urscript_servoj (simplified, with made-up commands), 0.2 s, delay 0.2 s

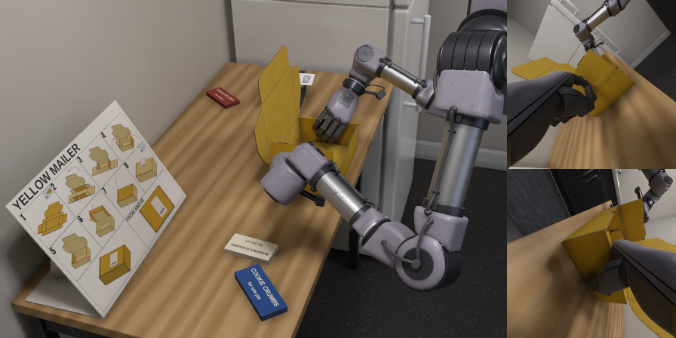R joints 12 -4 97 43 -93 -111, 508 -107 871, 49 21 -84, -35 94 3, 4, tips 14 46 123, 22 66 123, 5 64 127, -12 64 121, -32 64 109. L joints -11 34 123 76 -61 -63, 417 222 935, 36 -27 -89, -25 89 -37, 0, tips 33 -78 94, 27 -113 121, 5 -40 64, -11 -37 59, -27 -36 54. Torso joints 592. Base. Camera -237 1206 1809, 50 -65 -57, -82 -57 -7
right: servoj([0.2180, -0.0709, 1.7009, 0.7564, -1.6307, -1.9429])
right: rq_move(245)
right: set_thumb([0.014, 0.046, 0.123])
right: set_index([0.022, 0.066, 0.123])
right: set_middle([0.005, 0.064, 0.127])
right: set_ring([-0.012, 0.064, 0.121])
right: set_little([-0.032, 0.064, 0.109])
left: servoj([-0.1920, 0.5905, 2.1534, 1.3264, -1.0673, -1.0988])
left: rq_move(255)
left: set_thumb([0.033, -0.078, 0.094])
left: set_index([0.027, -0.113, 0.121])
left: set_middle([0.005, -0.040, 0.064])
left: set_ring([-0.011, -0.037, 0.059])
left: set_little([-0.027, -0.036, 0.054])
set_torso([0.592])
set_base([0.000, 0.000, 0.0000])

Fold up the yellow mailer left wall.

right: servoj([0.1954, -0.0748, 1.7014, 0.7581, -1.6014, -1.9737])
right: rq_move(255)
right: set_thumb([0.020, 0.075, 0.107])
right: set_index([0.022, 0.061, 0.122])
right: set_middle([0.005, 0.049, 0.121])
right: set_ring([-0.012, 0.061, 0.120])
left: servoj([-0.1192, 0.6384, 2.0774, 1.4904, -1.0910, -1.2982])
left: set_thumb([0.033, -0.078, 0.095])
left: set_index([0.027, -0.114, 0.119])
left: set_ring([-0.011, -0.037, 0.058])
set_base([0.000, 0.000, -0.0001])
